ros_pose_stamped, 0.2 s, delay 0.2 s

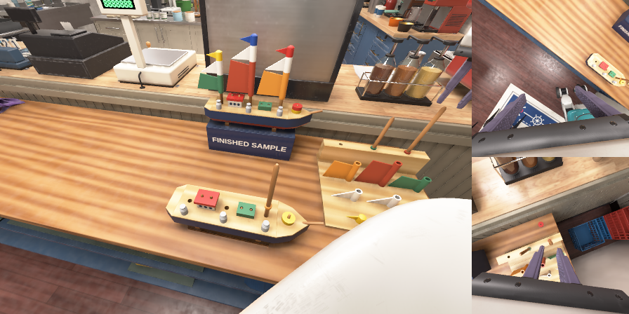R 236 -803 292, 5 -20 -98, -96 -27 0, 32. L 433 270 516, 0 0 -100, 0 -100 0, 128. Base. Head -32 44. Camera 139 -44 547, 61 -38 -69, -53 -85 0
right_pose: {position: {x: 0.2364, y: -0.8026, z: 0.2924}, orientation: {x: 0.793, y: -0.600, z: 0.081, w: 0.064}}
right_gripper: {position: 0.0321}
left_pose: {position: {x: 0.4335, y: 0.2699, z: 0.5165}, orientation: {x: 1.000, y: 0.001, z: 0.000, w: 0.001}}
left_gripper: {position: 0.1280}
base: {forward: 0.0000, left: 0.0000, turn_left: 0.000}
head: {pan: -0.563, tilt: 0.768}

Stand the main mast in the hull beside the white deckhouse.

right_pose: {position: {x: 0.2382, y: -0.8089, z: 0.2593}, orientation: {x: 0.792, y: -0.602, z: 0.083, w: 0.064}}
left_pose: {position: {x: 0.4335, y: 0.2698, z: 0.5165}, orientation: {x: 1.000, y: 0.001, z: 0.000, w: 0.001}}
head: {pan: -0.560, tilt: 0.766}
